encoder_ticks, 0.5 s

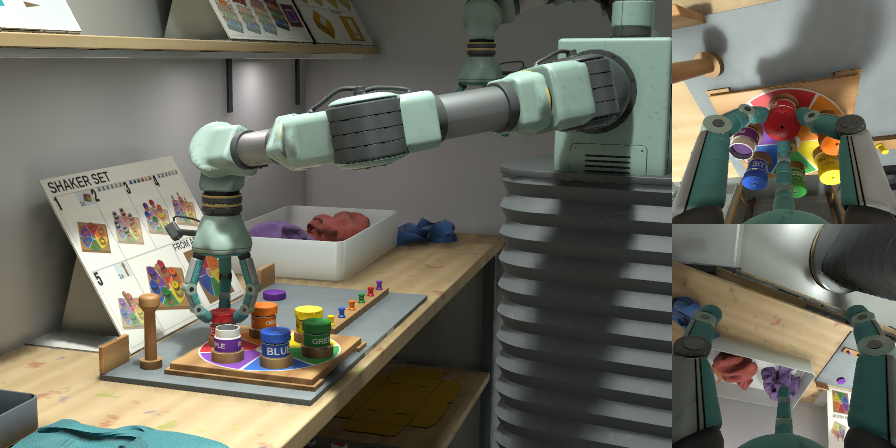R joints -27 133 28 114 -81 84 105, 408 -326 306, 0 0 -100, 0 100 0, 142, tips 0 -82 147, 71 41 147, -71 41 147. L joints 77 64 -86 82 -125 97 -69, 493 476 75, 0 1 -100, 53 -85 -1, 35, tips 0 23 146, 23 -14 145, -23 -13 146. Torso joints 396. Base. Camera -368 1642 447, 49 -86 -16, -87 -50 0
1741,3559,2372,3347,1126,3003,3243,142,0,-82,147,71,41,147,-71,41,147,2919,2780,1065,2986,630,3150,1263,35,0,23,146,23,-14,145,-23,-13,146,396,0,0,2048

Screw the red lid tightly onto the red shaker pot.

1739,3561,2373,3345,1127,3003,3242,142,0,-82,147,71,41,147,-71,41,147,2968,2785,977,2988,687,3087,460,20,1,3,136,-3,3,130,3,1,132,396,0,0,2048
